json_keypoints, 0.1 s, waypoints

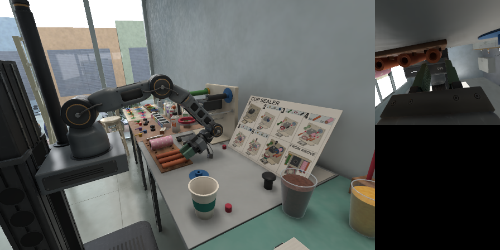R 441 -64 54, -88 1 -47, -1 -100 0, 35. Base. Camera 151 -766 452, 39 87 -32, 90 -43 -7
{"arm": {"points": [546.8, -65.5, 110.2, 441.0, -37.1, 54.1, 440.6, -91.8, 53.9]}, "base": [0.0, 0.0, 0.000]}

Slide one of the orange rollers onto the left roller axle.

{"arm": {"points": [537.6, -64.9, 91.3, 431.9, -36.4, 35.0, 431.4, -91.1, 34.8]}}
